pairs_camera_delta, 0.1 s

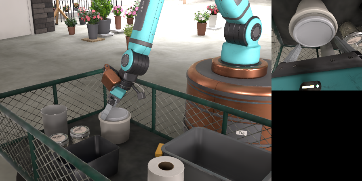R -104 76 1207, -45 79 41, -24 34 -91, 110. Camera 603, -1 -94 -34

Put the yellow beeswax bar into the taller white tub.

position x=+4 y=-19 z=-12 rotation rx=+0.6 ry=-1.1 rz=-1.5
